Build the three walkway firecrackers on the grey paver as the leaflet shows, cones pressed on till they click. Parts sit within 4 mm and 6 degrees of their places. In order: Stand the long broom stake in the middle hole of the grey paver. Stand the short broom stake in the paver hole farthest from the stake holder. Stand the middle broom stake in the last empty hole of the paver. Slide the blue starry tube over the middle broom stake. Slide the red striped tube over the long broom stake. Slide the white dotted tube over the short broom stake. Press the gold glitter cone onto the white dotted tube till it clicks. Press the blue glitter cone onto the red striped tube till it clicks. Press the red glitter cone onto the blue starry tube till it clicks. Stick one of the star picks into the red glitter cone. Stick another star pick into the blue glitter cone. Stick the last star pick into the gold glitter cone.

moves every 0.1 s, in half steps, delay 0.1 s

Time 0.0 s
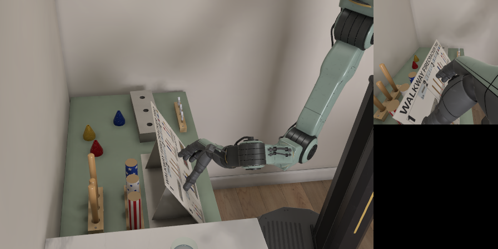C539 R511730485438578493491501600115t519487648i527625649m505626650r484626645e604727516

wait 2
Ri501500500m501500500r500488501
Ri502500500m502500500r500451492
Ri503500500m502500500r502430465
Rm502500500r503441438
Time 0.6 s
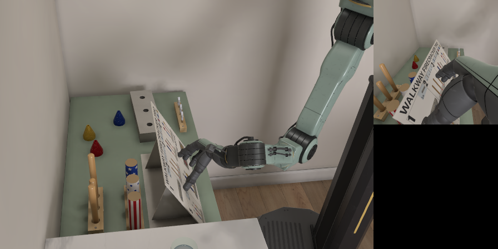C539 R511730485438578493491501600115t519487648i530625649m507626650r484562623e604727516

Rr504473445
hold
Rr500500491
hold
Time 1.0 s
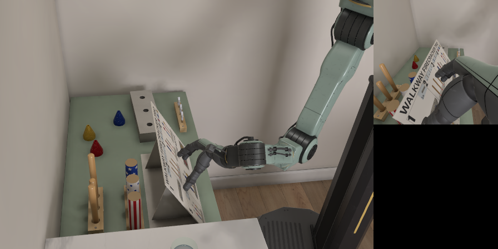C539 R511730485438578493491501600115t519487647i530625649m508626650r487548580e604727516

R500496500
R500484500e500486500
R500470500e500470500
R500458500e500460500
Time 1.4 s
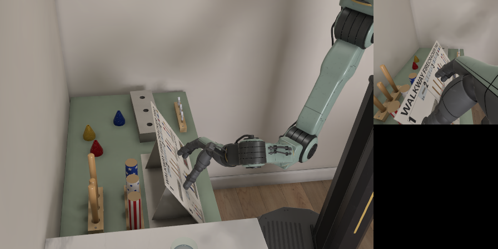C539 R511725485438578493491501600115t519487647i530625649m508626650r487548580e604723516

R500450500e498456498
R500452500e498456498
R500458500e500458500
R500460500e500460500
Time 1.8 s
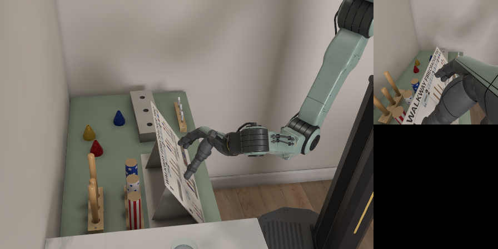C539 R511716485438578493491501600115t519487647i530625649m508626650r487548580e603714515

R500460500e500460500
R500462502e500460502
R500460502e500460500
R500460500e500460500
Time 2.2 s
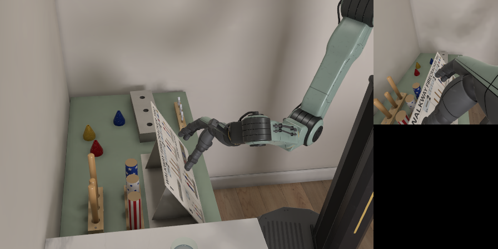C539 R511706486438578493491501600115t519487647i530625649m508626650r487548580e603705515

R500460500e500460500
R500466500e502462502
R500476500e504466504
hold
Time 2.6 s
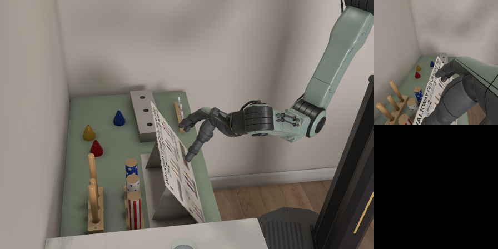C539 R511699485438578493491501600115t519487647i530625649m508626650r487548580e604696516

hold
hold
hold
hold
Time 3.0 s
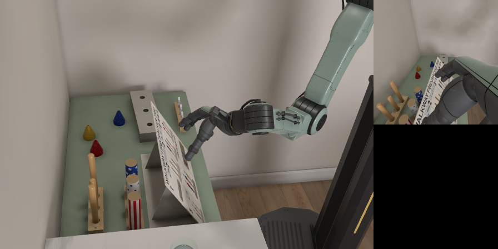C539 R511700485438578493491501600115t519487647i530625649m508626650r487548580e604696516

hold
B500500495
B500500485
B500500474
B500500465
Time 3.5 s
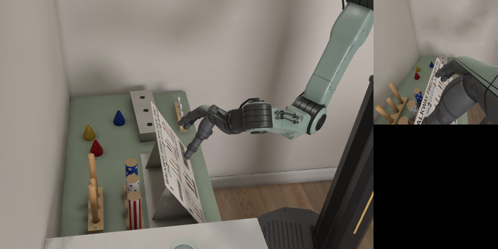C539 R508700491438578496495501600115t519487647i530625649m508626650r487548580e602696518

R499498504 B500500457
B500500450
B500500445
B500500440
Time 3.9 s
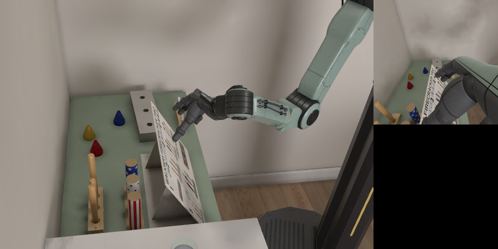C539 R502699511438578504508501600115t519487647i530625649m508626650r487548580e598696527

R501500502 B500500438
B500500438
B500500439
B500500442
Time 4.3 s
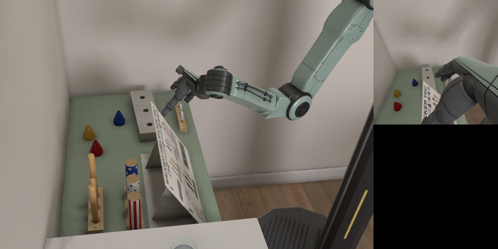C539 R497700542440578516527501596115t519487647i530625649m508626650r487548580e594696539

B500500447
B500500453
B500500460
R501500497 B500500469
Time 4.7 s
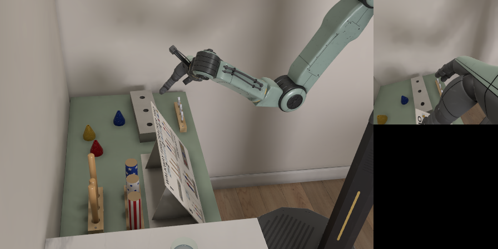C539 R497700567443578525542501591115t519487647i530625649m508626650r487548580e593696548

B500500479
B500500489
R500498497 B502500497
B509500500
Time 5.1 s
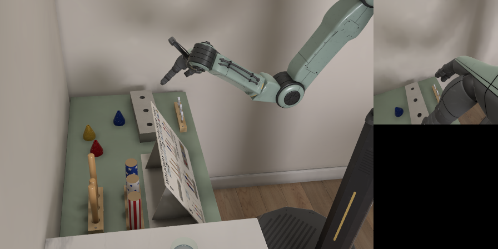C539 R499699576444578528547501588115t519487647i530625649m508626650r487548580e593696551

B519500500
R495504504 B530500500
B539500500
B545500500
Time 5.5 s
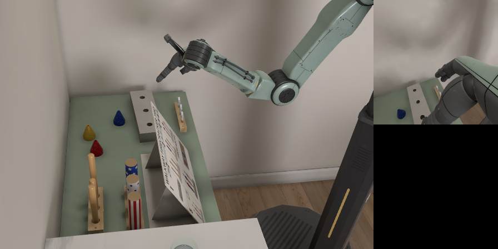C539 R491699581444578528547501588115t519487647i530625649m508626650r487548580e583696558

B550500500
B555500500
B558500500
B558500500
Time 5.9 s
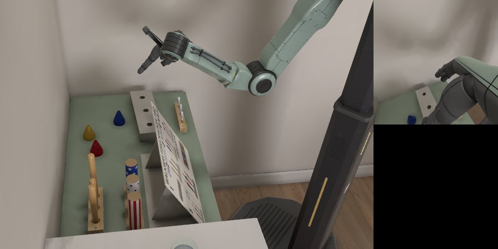C539 R473699595444578528547501588115t519487647i530625649m508626650r487548580e564696572

B557500499
B555500499
B549500500
B542500500
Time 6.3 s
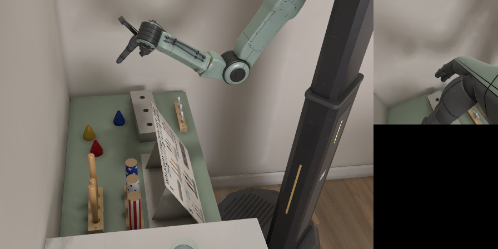C539 R450700613445578528547501588115t519487647i530625649m508626650r487548580e545696587

B535500500
B526500500
B516500500
hold
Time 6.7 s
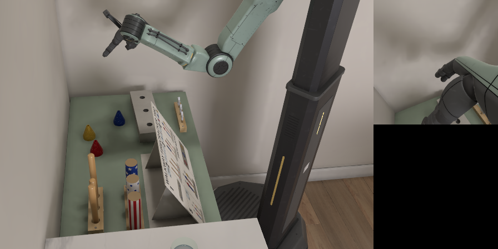C539 R440700620445579528547501588115t519487647i530625649m508626650r487548580e535696594

B501500504
B500500511
B500500520
B500500528
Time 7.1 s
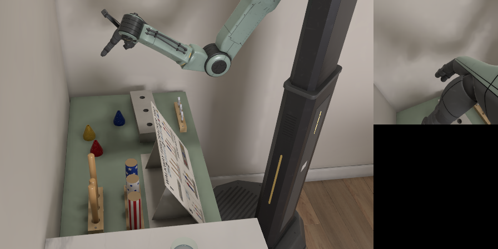C539 R441699616444578527545501589115t519487647i530625649m508626650r487548580e535696592

R497500500 B500500535
B500500541
R502498496 B500500547
B500500552
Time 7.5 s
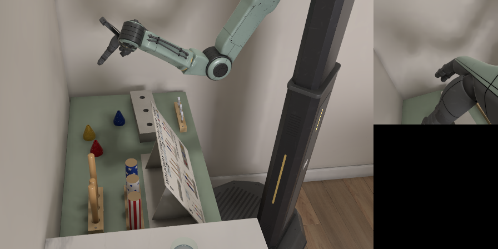C539 R439699598441578520534501594115t519487647i530625649m508626650r487548580e536696584

B500500557
B500500561
B500500563
B500500564
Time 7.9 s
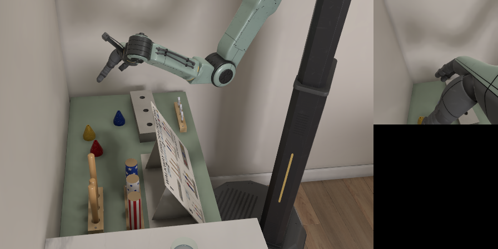C539 R442700565438578508515501599115t519487647i530625649m508626650r487548580e539696573

R502500499 B500500566
B500500566
R500500500 B500500565
B500500562
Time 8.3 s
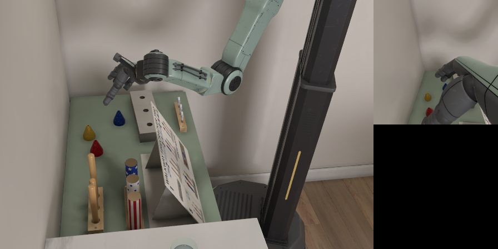C539 R450700537438578497497501600115t519487647i530625649m508626650r487548580e545696561

B500500559
B500500555
B500500551
B500500545
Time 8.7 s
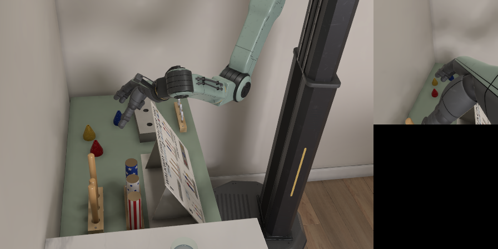C539 R463700511439578486479501598115t519487647i530625649m508626650r487548580e552696552

B500500539
R498500502 B500500531
B500500524
B500500517
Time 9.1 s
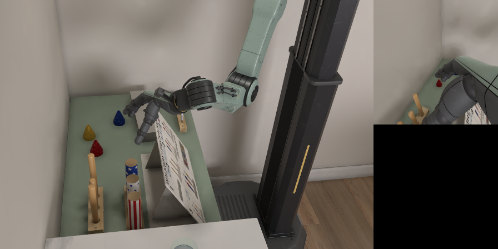C539 R473700496441578479468501595115t519487647i530625649m508626650r487548580e556696547

R499500504 B500500509
hold
hold
hold
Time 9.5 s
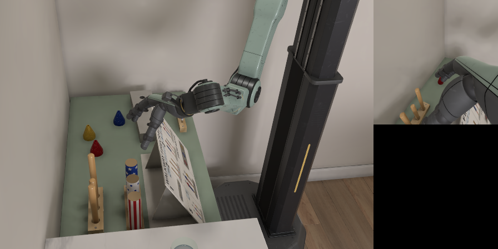C539 R475700494442578478466501594115t519487647i530625649m508626650r487548580e557696547

R496500501500498500500t500503501i500494501m500497500 B500500500
R491502503500496500500t500507501i500491501m500493500
R485506505500494498500t500510501i500489500m500490500
R480512509500490498500t500510500i500490500m500489500
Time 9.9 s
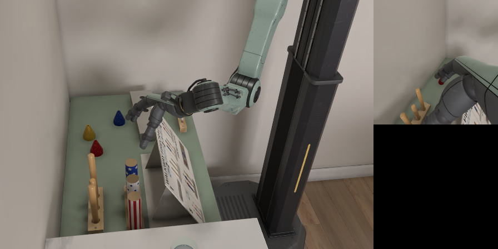C539 R473700494443579476463501593104t520494649i530615650m508619650r487548580e556696548

R474518512500488498500t500510500i500490500m500489500
R467522512503484496500t500510500i500490500m500489500
R461526513503482496500t500511500i500489500m500490500
R457530515503480496500t500511500i500489500m500490500
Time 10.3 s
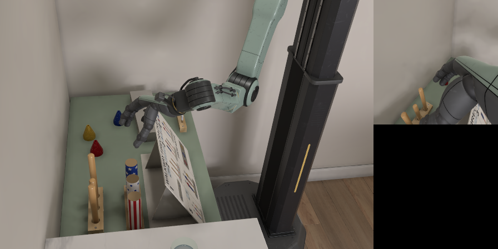C539 R467704496447580472454501589081t520505649i530604650m508606650r487548580e555698553

R454532516503480496500t500511500i500489500m500489500
R450532520500480498500t500510500i500489500m500489500
R449534522500478498500t500510500i500489500m500489500
R449534522503478496500t500509500i500495500m500489500
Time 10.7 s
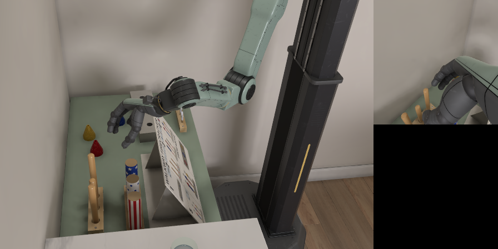C539 R457712500455582465441501581053t520518649i530589650m508593650r487548580e553700560

R450532520503478496500t500509500i500495500m500495500
R452532520502478498500t500508500i500496500m500495500
R456532521504478499500t500503500m500496500
R460534521504480499500m500499500
